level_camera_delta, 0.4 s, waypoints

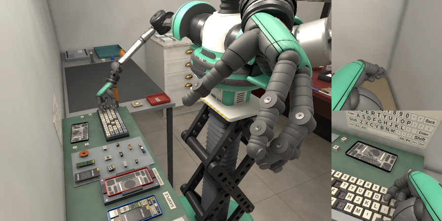R -309 578 1050, 25 89 -37, -93 11 -36, 20, tips 15 21 124, 16 69 125, 6 43 74, -10 40 66, -22 39 59. L 53 126 205, -65 68 -34, -42 4 91, 96, tips 15 12 123, 21 -106 124, 4 -106 125, -13 -107 122, -28 -104 102. Base. Camera 626, -1 49 87, 100 2 0

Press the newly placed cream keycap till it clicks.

R502521500500500499502t500500500i497506501m500500499r500500499l500500500 L499500500 B500500500
